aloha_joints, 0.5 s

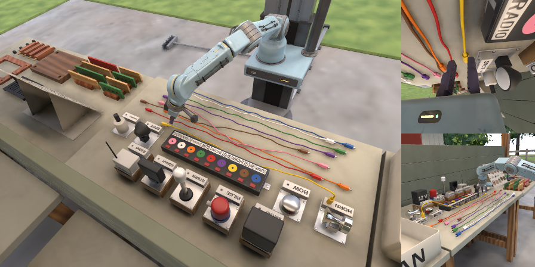R joints -3 66 -38 49 -139 -68 -105, 770 -184 54, 15 -31 -94, 97 25 7, 23. Torso joints 449. Camera 1246 317 768, -51 -38 -77, -51 86 -9
[-0.052, 1.156, -0.666, 0.861, -2.432, -1.194, -1.840, 0.31, 0.449]

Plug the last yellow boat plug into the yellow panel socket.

[-0.035, 1.177, -0.683, 0.809, -2.448, -1.217, -1.843, 0.31, 0.449]
